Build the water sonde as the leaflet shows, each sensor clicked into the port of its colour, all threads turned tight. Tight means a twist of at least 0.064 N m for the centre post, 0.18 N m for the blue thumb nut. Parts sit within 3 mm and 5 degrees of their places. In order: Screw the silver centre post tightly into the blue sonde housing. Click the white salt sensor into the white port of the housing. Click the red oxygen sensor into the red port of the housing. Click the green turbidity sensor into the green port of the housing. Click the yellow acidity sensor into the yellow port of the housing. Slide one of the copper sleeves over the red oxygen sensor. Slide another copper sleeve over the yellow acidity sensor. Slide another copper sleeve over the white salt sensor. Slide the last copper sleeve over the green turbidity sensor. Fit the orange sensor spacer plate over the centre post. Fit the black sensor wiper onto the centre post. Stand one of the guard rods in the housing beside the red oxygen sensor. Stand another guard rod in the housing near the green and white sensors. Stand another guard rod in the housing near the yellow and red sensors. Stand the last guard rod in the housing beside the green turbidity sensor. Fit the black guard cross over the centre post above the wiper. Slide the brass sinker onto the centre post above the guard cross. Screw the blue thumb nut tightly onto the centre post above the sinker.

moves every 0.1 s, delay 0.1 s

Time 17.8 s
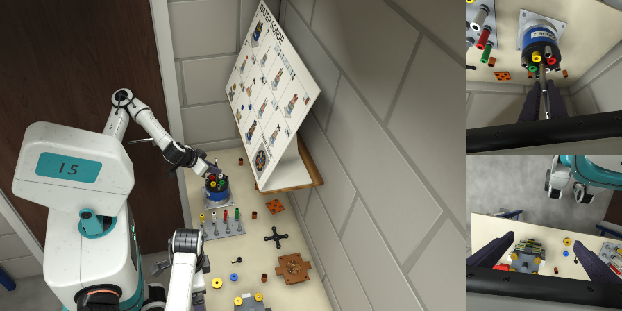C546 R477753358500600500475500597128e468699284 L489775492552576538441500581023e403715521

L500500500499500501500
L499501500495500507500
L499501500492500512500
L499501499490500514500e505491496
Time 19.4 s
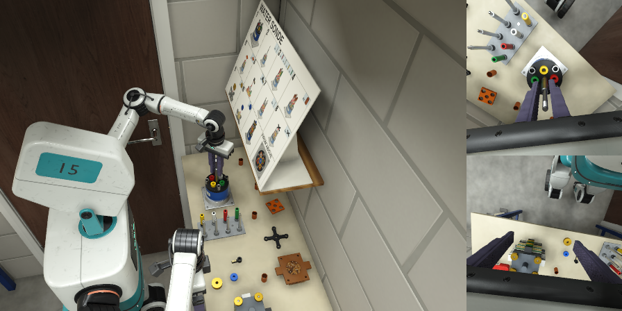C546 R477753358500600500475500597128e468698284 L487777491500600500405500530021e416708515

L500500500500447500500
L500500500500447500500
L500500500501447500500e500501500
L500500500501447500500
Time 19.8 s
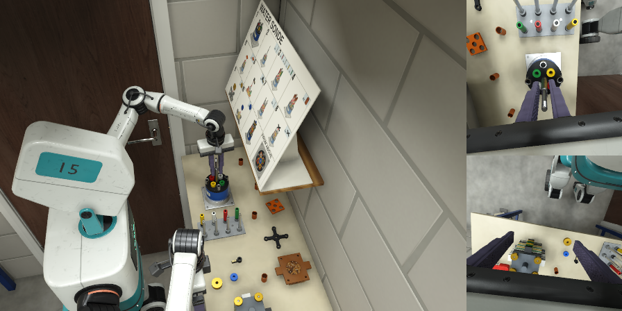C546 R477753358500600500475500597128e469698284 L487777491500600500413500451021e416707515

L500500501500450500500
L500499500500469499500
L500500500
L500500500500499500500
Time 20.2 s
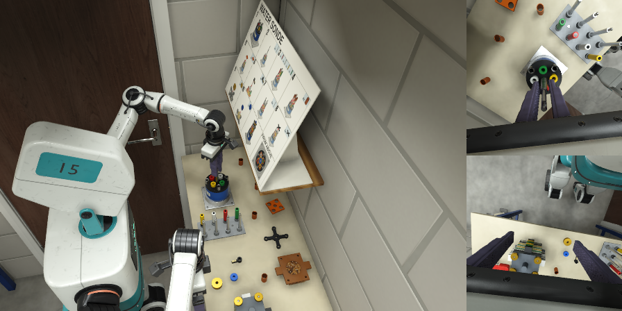C546 R477753358500600500475500597128e468698284 L487777490500600500454500411021e416707515

L500501500500500500479
hold
hold
hold
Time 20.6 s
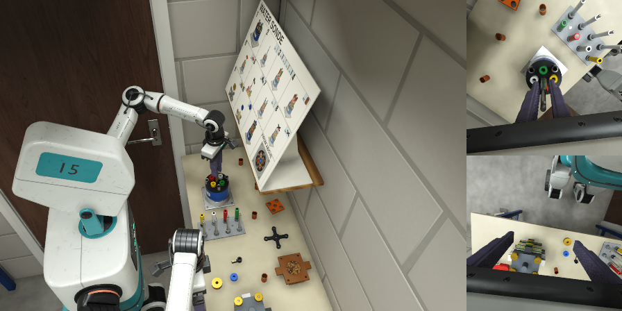C546 R477753358500600500475500597128e468698284 L487778491500600500454500411013e416707515

hold
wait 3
L499500499500522501500
L499500499500544501500
L499500499500552500500
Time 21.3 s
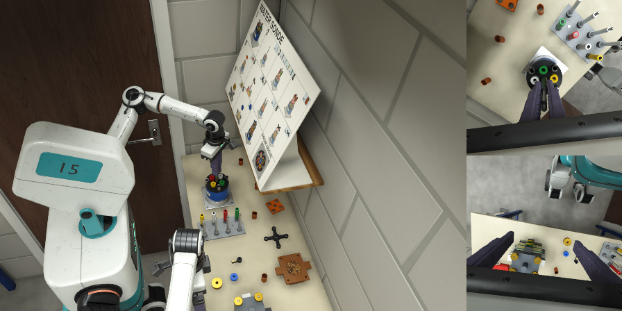C546 R477753358500600500475500597128e468698284 L487778491500600500435500424013e416708515

L500500499500553500500
L500500500500553501500e502504501
L500499500500552500500
L500499500500552500500
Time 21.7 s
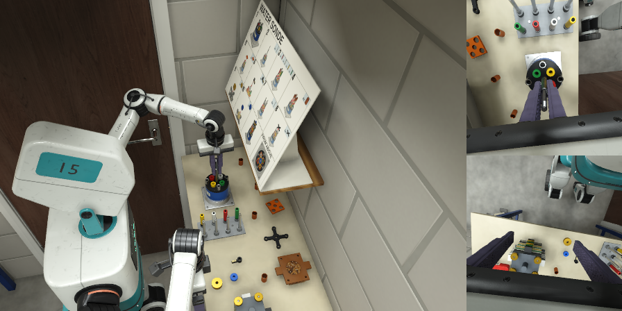C546 R477753358500600500475500597128e468698284 L487778491500600500400500494013e416711516

L500499500500552500500e502503500
L500499500500552500500
L501499500500553500500
L501499500500553500500e501503501
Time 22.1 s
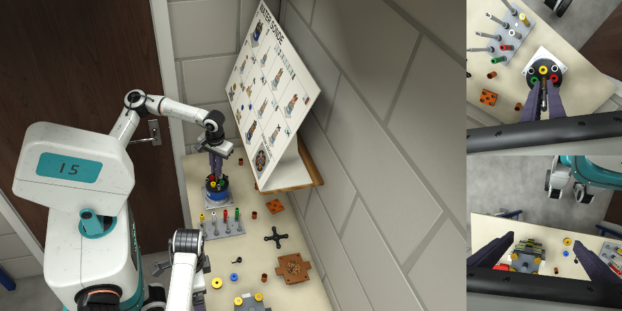C546 R477753358500600500475500597128e468699284 L487778491500600500426500567013e416713517

L501499499500552500500
L501499499500552500500
L501499499500549500510
L501499499500530500508e500500500
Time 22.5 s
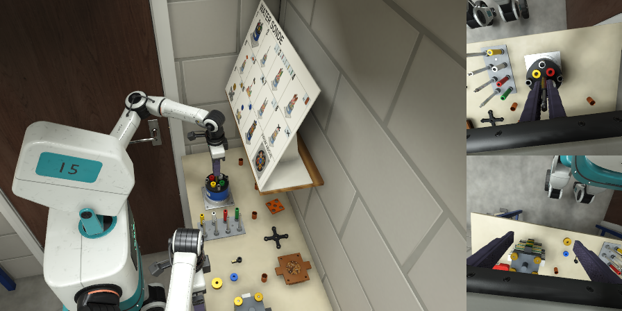C546 R477753358500600500475500597128e468698284 L487778491500600500496500600013e417715518

L501499499500510500500
hold
hold
hold
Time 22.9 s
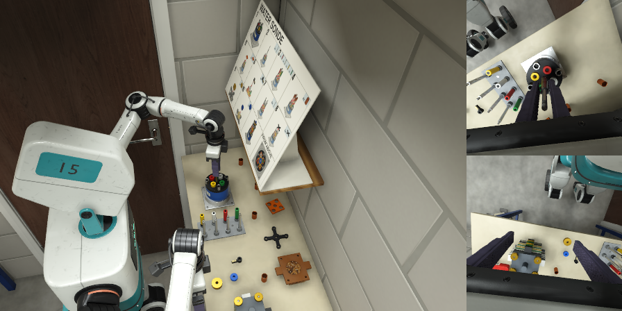C546 R477753358500600500475500597128e468698284 L487777491500600500514500599023e417715517

L500501500500496500500
L500500500500478500500
L500500500500458500500
L500500500500449500500e499495499
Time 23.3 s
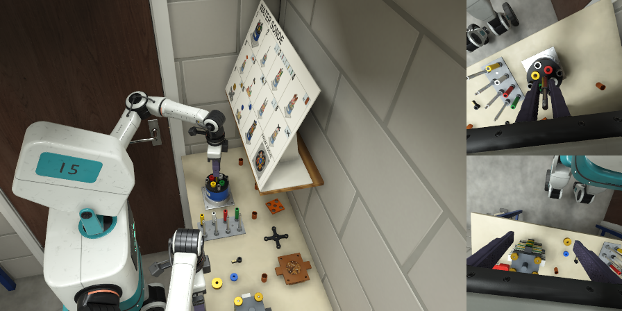C546 R477753358500600500475500597128e468698284 L487777491500600500491500600021e417715517

L500500500500448500500
L500500500500448500500
L500500500500448500500e499495498
L500500500500448500500
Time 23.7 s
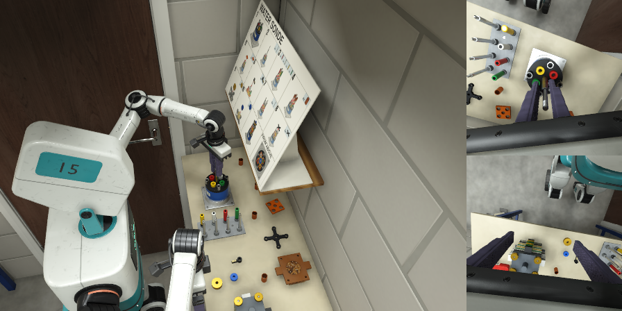C546 R477753358500600500475500597128e468699284 L487778491500600500422500563021e417712517

L500500500500447500500
L500500500500447500500e499494498
L500500500500448500500
L499500500500448500500
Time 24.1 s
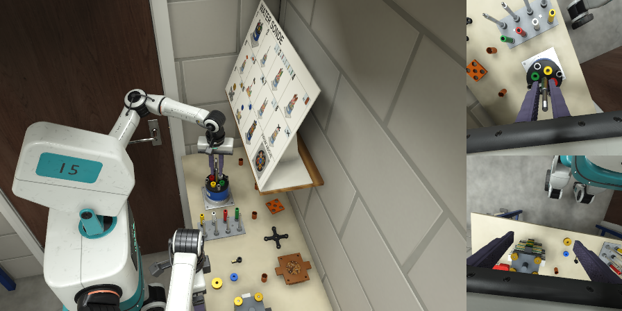C546 R477753358500600500475500597128e468699284 L487777491500600500401500488021e417710516

L500500500500448500500e497494499
L500500500500448500500
L500500500500451500500
L500500500500470500500
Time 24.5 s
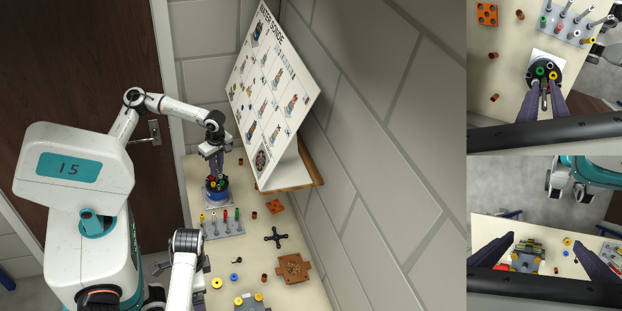C546 R477753358500600500475500597128e468698284 L487778491499600500439500421021e416708515

L500500500500490500500
hold
L500500500500500500479
hold
hold
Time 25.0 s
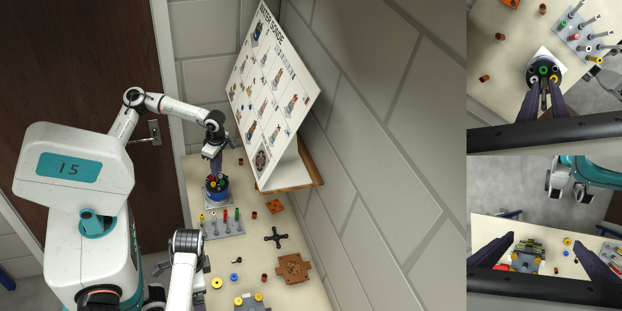C546 R477753358500600500475500597128e468699284 L487777491500600500454500411021e416708515

hold
hold
hold
L500500499500504500500
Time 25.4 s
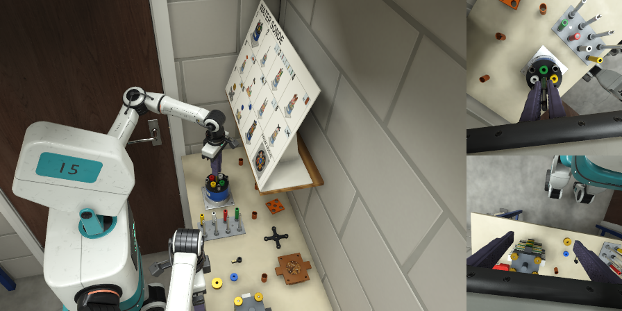C546 R477753358500600500475500597128e468699284 L487777491500600500454500411013e416708515

L500500499500523500500e499500500
L500500499500542500500
L500500499500550500500
L500500499500552500500e500504502
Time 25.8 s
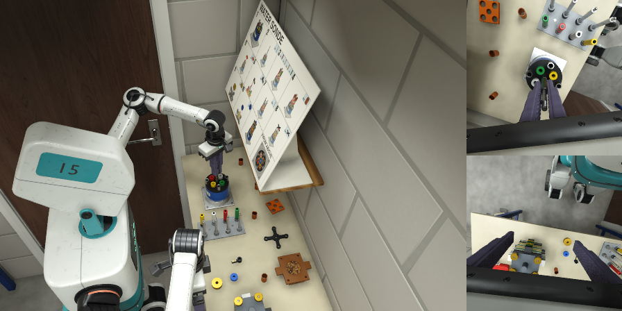C546 R477753358500600500475500597128e468699284 L487777491500600500415500447013e416709516

L500500499500552500500
L500500500499552500500
L500500500499553500500e500505502
L500500499500553500500
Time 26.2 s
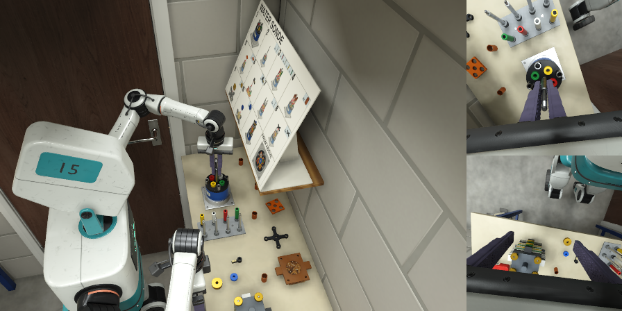C546 R477753358500600500475500597128e468698284 L487778491500600500403500524013e416711516

L500500499500552500500
L501500499499552500500
L501499499500552500500e501502500
L501499499500552500500
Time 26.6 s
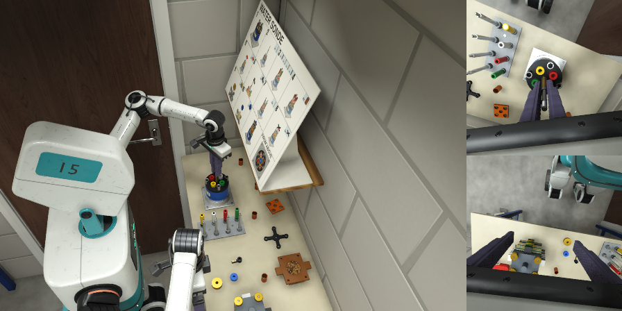C546 R477753358500600500475500597128e468699284 L487778491500600500449500586013e417714517

L501499499500552500500
L501499499500549500510
L501499499500531500508e501500500
hold
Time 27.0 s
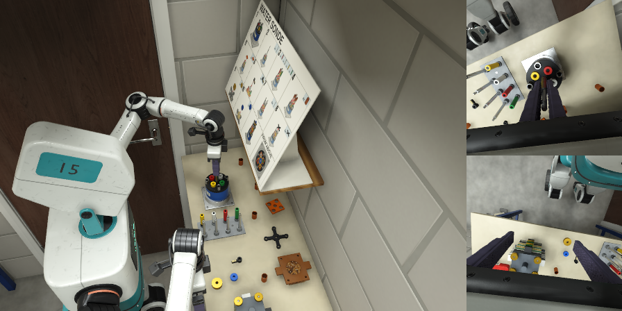C546 R477753358500600500475500597128e468698284 L487778491500600500513500599013e417715518

hold
hold
hold
hold
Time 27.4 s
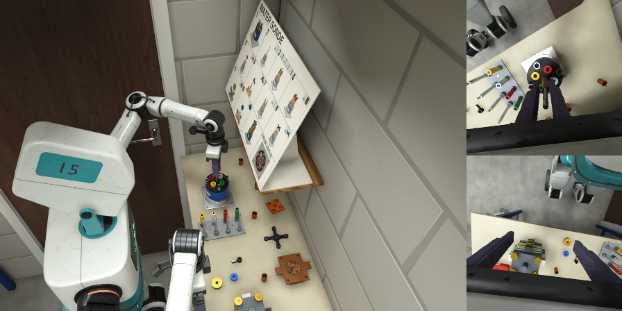C546 R477753358500600500475500597128e468698284 L487777491500600500514500599021e417715518

hold
hold
L500500500500478500500
L500500500500456500500
L500500500500448500500e500495498
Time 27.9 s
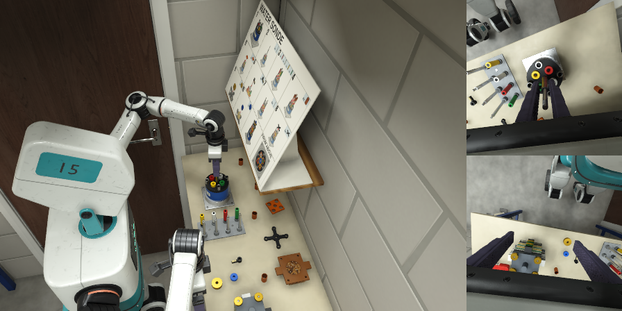C546 R477753358500600500475500597128e468698284 L487777491500600500481500598021e417715517

L500500500500448500500
L500500500500448500500
L500500500500448500500e499495499
L500500500500448500500
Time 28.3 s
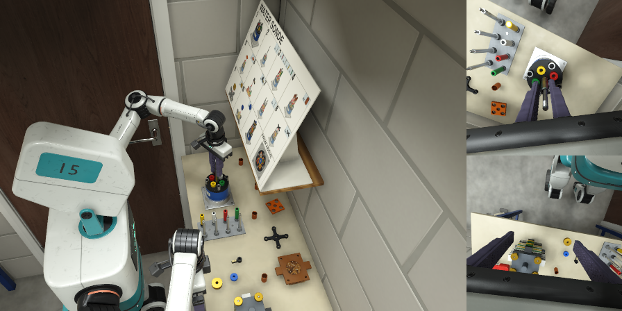C546 R477753358500600500475500597128e468698284 L487777491500600501416500555021e417712517

L500500500500447500500
L500500500500447500500e498494498
L500500500500448500500
L500500500500448500500
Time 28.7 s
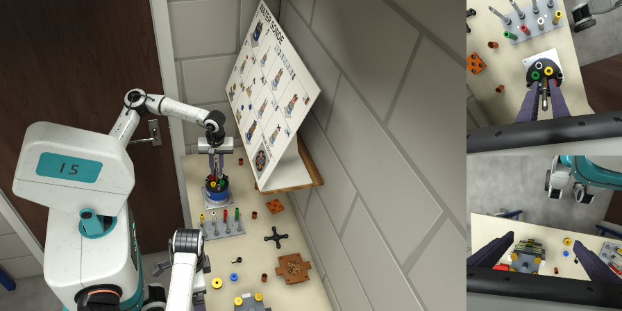C546 R477753358500600500475500597128e468699284 L487777491499600500402500478021e417710516

L500500500500448499500e498494499
L500500500500448499500
L500500500500451500500
L500500500500470500500
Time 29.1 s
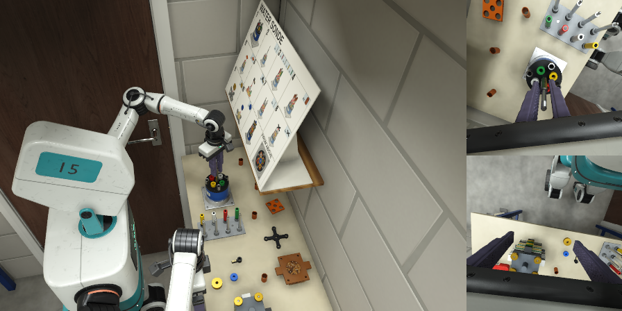C546 R477753358500600500475500597128e469698284 L487778491500600500446500416021e416708515

L500500500500490500500
L500500500
L500500500500500500479
hold
hold
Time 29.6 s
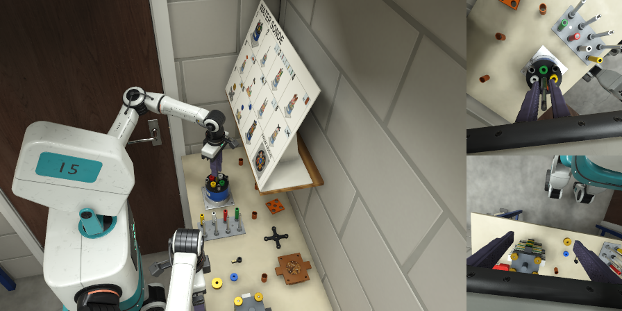C546 R477753358500600500475500597128e469698284 L487778491500600500454500411021e416708515

hold
hold
hold
L500500499500504500500
L500500499500522500500e499500500
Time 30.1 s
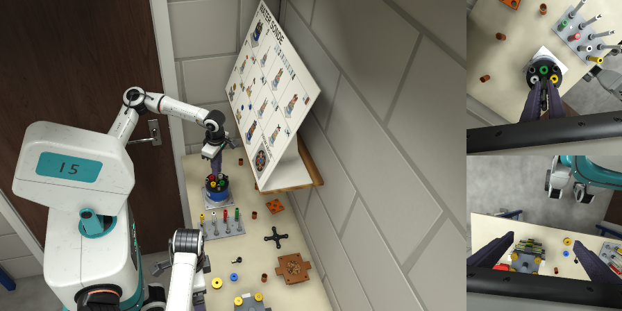C546 R477753358500600500475500597128e469698284 L487778491500600500453500412013e416708515

L500500499500542500500
L500500499500551500500
L500500499500552500500e500504502
L500500500500552500500
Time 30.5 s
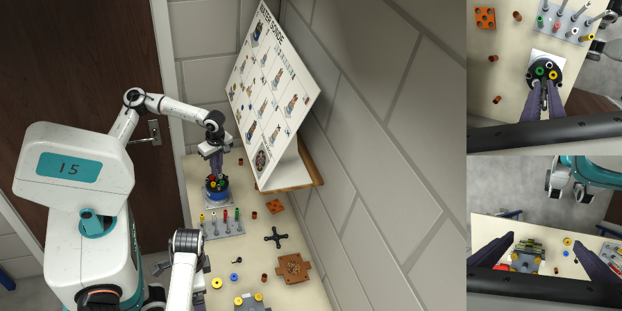C546 R477753358500600500475500597128e468698284 L487778491500600500411500455013e416710516

L500500500500553500500
L500499500500553500500
L500499500500552500500e501502500
L500499499500552500500
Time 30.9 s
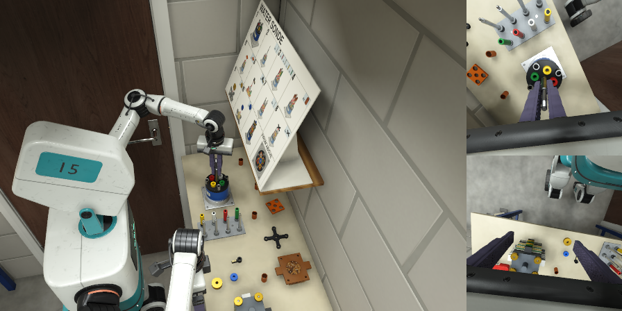C546 R477753358500600500475500597128e468699284 L487778491500600500406500533013e416712517

L501499499500552500500
L501499499500552500500
L501499499500553500500e501501500
L501499499500553500500
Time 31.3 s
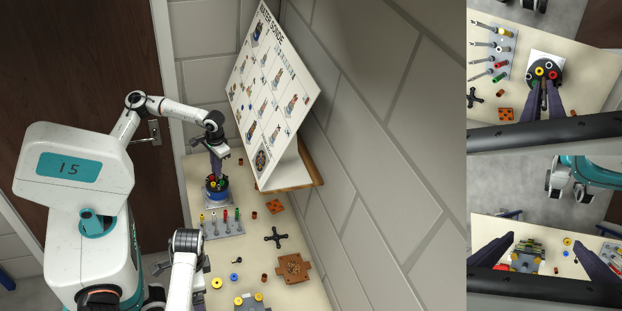C546 R477753358500600500475500597128e468699284 L487778491500600500458500591013e417714517

L501499499500549500510
L501499499500530500508
L501499499500510500500
hold
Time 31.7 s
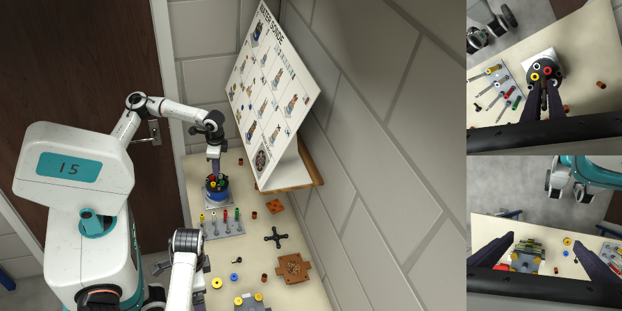C546 R477753358500600500475500597128e468698284 L487777491501600500514500599023e417715518

L500501500500496500500
L500501500500477500500
L499500500500458500500e499495499
L500499500500450500500
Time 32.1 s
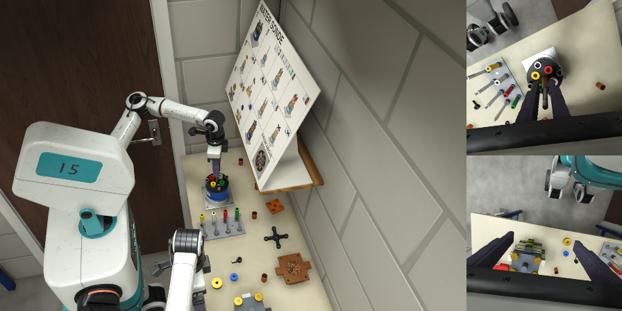C546 R477753358500600500475500597128e468698284 L487778491500600500490500600021e417714517

L500500500500448500500
L500501501500447500500e499495498
L500500501500447500500
L500499500500448500500
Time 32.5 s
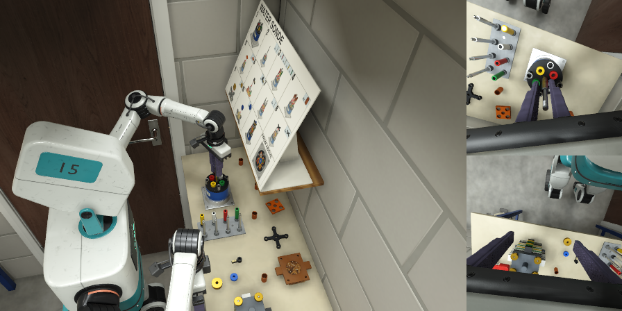C546 R477753358500600500475500597128e468699284 L487778491500600501422500563021e417712517

L500500499500448500500e500496499
L500500500500448500500
L500500500500448500500e498493498
L500500500500448500500
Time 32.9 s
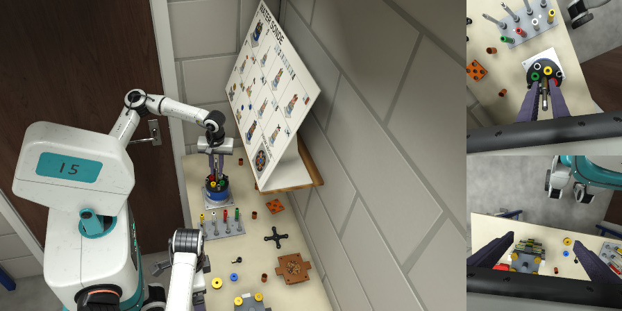C546 R477753358500600500475500597128e468698284 L487777491500600500401500488021e417710516

L500500500500447500500
L500500500500447499500
L500500500500452499500e498493498
L500500500500470500500
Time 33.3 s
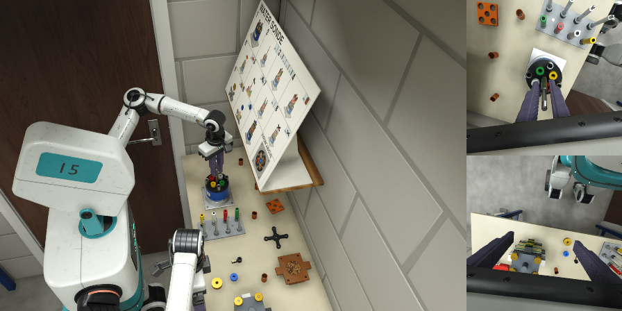C546 R477753358500600500475500597128e468698284 L487778491500600500439500421021e416708515

hold
L500500500
L500500500500500500479
hold
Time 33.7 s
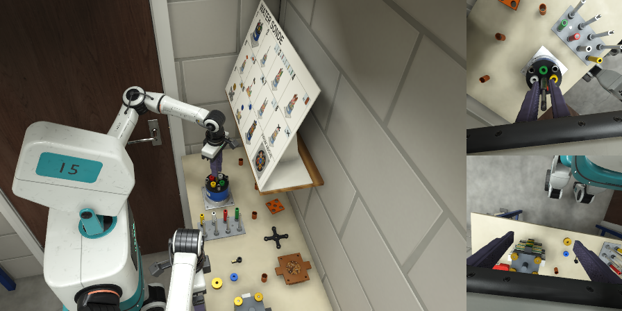C546 R477753358500600500475500597128e468698284 L487777491500600500454500411021e416707515

L500500500
hold
hold
hold
L499500499500523500500
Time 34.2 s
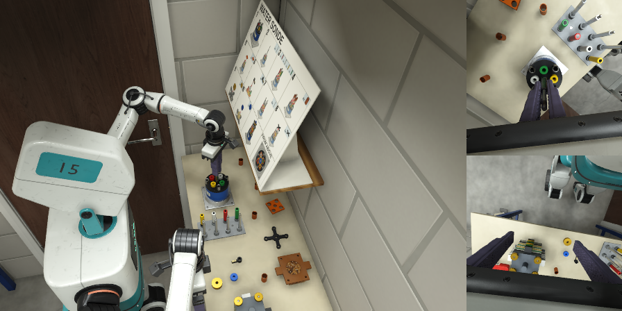C546 R477753358500600500475500597128e469698284 L487777491500600500454500411013e416707515

L499500499500545500500
L499500499500552500500
L500500500500552500500e501504501
L500500500500553500500
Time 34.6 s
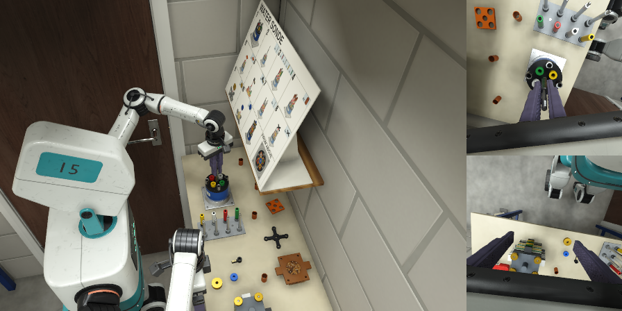C546 R477753358500600500475500597128e468699284 L487777491500600500411500455013e416710516

L500500500500553500500
L500500500500552500500e501503501
L500500500500552500500
L500500500500552500500
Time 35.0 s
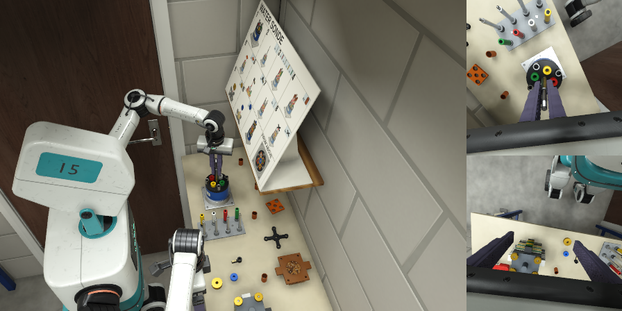C546 R477753358500600500475500597128e468698284 L487778491500600500406500533013e416712517

L501500500500552500500
L501500500500553500500e502502500
L501499500500553500500
L501499499500552500500
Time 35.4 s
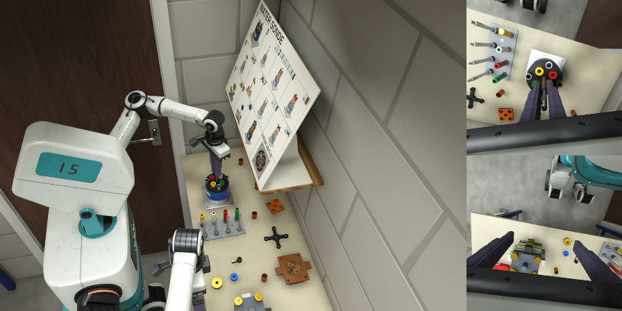C546 R477753358500600500475500597128e468698284 L487778491500600500459500591013e416714517

L501499499500548500510
L501499499500530500508
L501499499500511500500
hold
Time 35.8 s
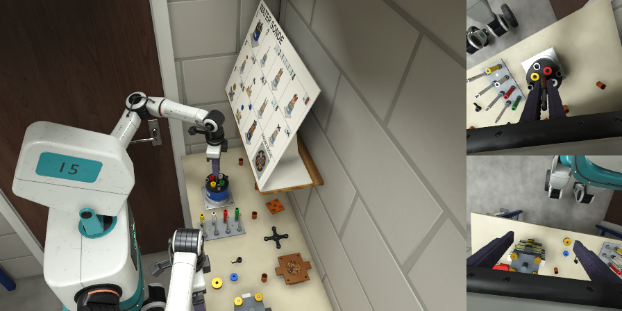C546 R477753358500600500475500597128e468698284 L487778491500600500514500599013e417716518

hold
hold
L500500500500496500500
L500500500500477500500e501495498
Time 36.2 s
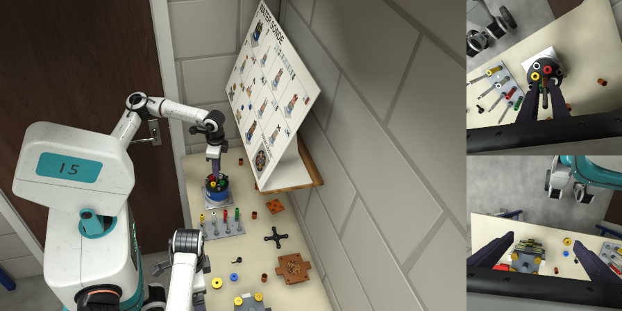C546 R477753358500600500475500597128e468698284 L487777491500600500514500599021e417716518

L500500500500458500500
L500500500500449500500
L500500500500448500500e500494498
L500500500500448500500
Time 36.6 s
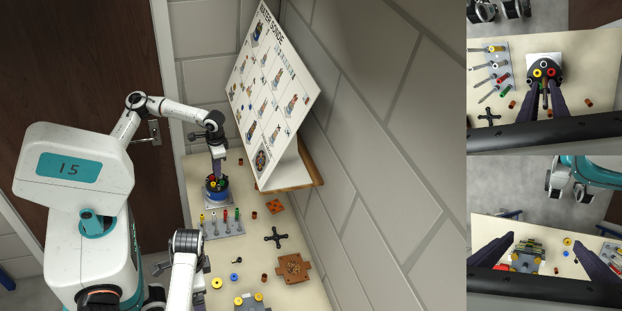C546 R477753358500600500475500597128e468699284 L487777491500600500453500588021e417713517

L500500500500448500500
L500500500500448500500
L500500500500447500500e499494498
L500500500500447500500
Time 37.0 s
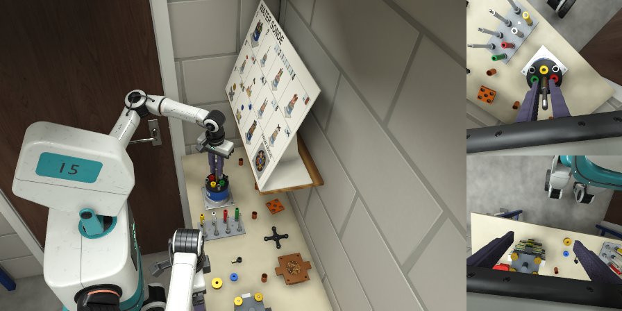C546 R477753358500600500475500597128e468699284 L487777491500600500404500528021e417711516

L500500500500448500500
L500501500500448500500e499494498
L500500500500448500500
L500499500500448499500
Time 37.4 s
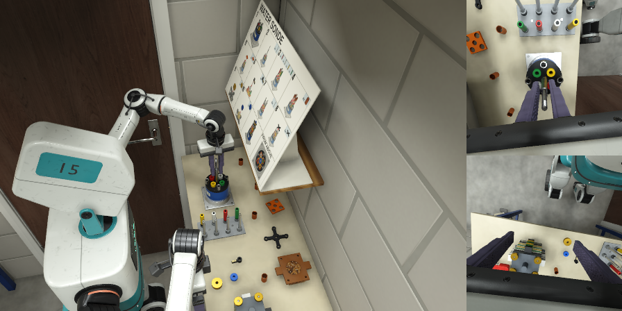C546 R477753358500600500475500597128e468699284 L487778491500600500413500450021e416709516

L500500500500451500500e498494498
L500500500500470500500
L500500500500490500500
hold
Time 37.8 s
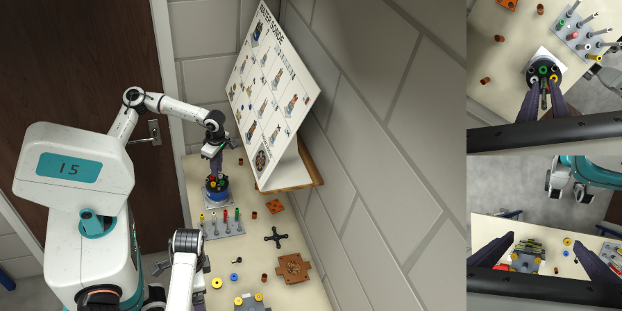C546 R477753358500600500475500597128e468699284 L487777490500600500454500411021e416708515

L500500500500500500479
hold
hold
hold
